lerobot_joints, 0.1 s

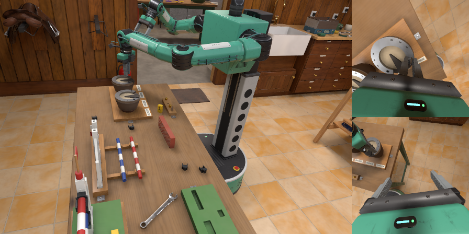R joints -1 72 27 135 -102 89 26, 456 -414 266, 56 12 -82, 20 -98 0, 110. L joints 82 -9 -83 58 79 -93 -167, 626 -170 122, 0 0 -100, -81 -59 0, 12. Torso joints 656. Base. Camera 1030 1105 698, -43 -72 -55, -88 46 9
{"right_j1.pos": -1.0, "right_j2.pos": 71.7, "right_j3.pos": 26.6, "right_j4.pos": 135.3, "right_j5.pos": -102.3, "right_j6.pos": 89.5, "right_j7.pos": 25.6, "right_grip.pos": 100, "left_j1.pos": 82.4, "left_j2.pos": -9.5, "left_j3.pos": -82.9, "left_j4.pos": 57.9, "left_j5.pos": 79.3, "left_j6.pos": -93.0, "left_j7.pos": -167.4, "left_grip.pos": 11, "t1.pos": 656.2, "forward.pos": 0.0, "left.pos": 0.0, "turn_left.pos": 0.0}

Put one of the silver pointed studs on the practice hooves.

{"right_j1.pos": -1.0, "right_j2.pos": 71.7, "right_j3.pos": 26.6, "right_j4.pos": 135.3, "right_j5.pos": -102.4, "right_j6.pos": 89.5, "right_j7.pos": 25.6, "right_grip.pos": 100, "left_j1.pos": 82.5, "left_j2.pos": -9.5, "left_j3.pos": -82.8, "left_j4.pos": 57.9, "left_j5.pos": 79.4, "left_j6.pos": -93.2, "left_j7.pos": -166.9, "left_grip.pos": 25, "t1.pos": 656.3, "forward.pos": 0.0, "left.pos": 0.1, "turn_left.pos": 0.0}
